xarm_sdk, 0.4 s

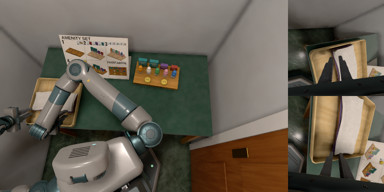R 471 115 91, 45 -30 -84, 69 -48 54, 20. L 596 298 91, 45 -30 -84, 70 -47 54, 20. Base. Camera -9 -160 1161, 29 -18 -94, -51 -86 0
right.set_servo_cartesian([471.0, 114.9, 91.0, 147.6, -0.4, 55.6])
right.set_gripper_position(131)
left.set_servo_cartesian([595.7, 297.6, 90.6, 147.4, -0.1, 56.1])
left.set_gripper_position(131)
base.move(0.0, 0.0, 0.0)

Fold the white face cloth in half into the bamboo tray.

right.set_servo_cartesian([465.8, 100.5, 142.9, 160.6, -0.1, 55.6])
right.set_gripper_position(413)
left.set_servo_cartesian([590.7, 282.2, 142.8, 160.9, -0.1, 55.8])
left.set_gripper_position(371)
